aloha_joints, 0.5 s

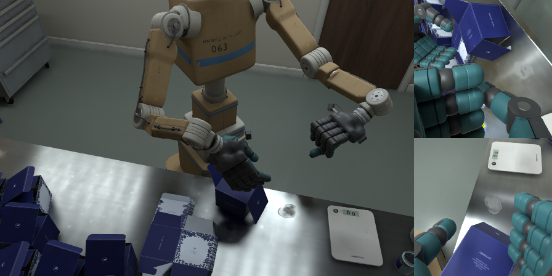R joints 26 35 98 71 -85 54, 599 -216 222, 36 63 -69, 85 -53 -4, 81, tips 0 -53 181, 43 53 184, 14 53 184, -14 53 184, -43 53 184. L joints 59 13 45 71 -97 -78, 663 9 244, -11 -81 -57, 3 57 -82, 0, tips 0 0 181, 43 -9 145, 14 -9 145, -14 -9 145, -43 -9 145. Torso joints 530. Camera 1139 -732 1125, -60 36 -72, 52 85 0
[1.038, 0.224, 0.779, 1.237, -1.688, -1.364, 0.00, 0.000, 0.000, 0.181, 0.043, -0.009, 0.145, 0.014, -0.009, 0.145, -0.014, -0.009, 0.145, -0.043, -0.009, 0.145, 0.450, 0.613, 1.709, 1.240, -1.481, 0.941, 0.52, 0.000, -0.053, 0.181, 0.043, 0.053, 0.184, 0.014, 0.053, 0.184, -0.014, 0.053, 0.184, -0.043, 0.053, 0.184, 0.530]

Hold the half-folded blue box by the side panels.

[1.037, 0.225, 0.780, 1.237, -1.688, -1.363, 0.00, 0.000, 0.000, 0.181, 0.043, -0.009, 0.145, 0.014, -0.009, 0.145, -0.014, -0.009, 0.145, -0.043, -0.009, 0.145, 0.392, 0.620, 1.856, 1.089, -1.512, 1.166, 0.96, 0.000, -0.093, 0.180, 0.043, 0.087, 0.184, 0.014, 0.087, 0.184, -0.014, 0.087, 0.184, -0.043, 0.087, 0.184, 0.530]
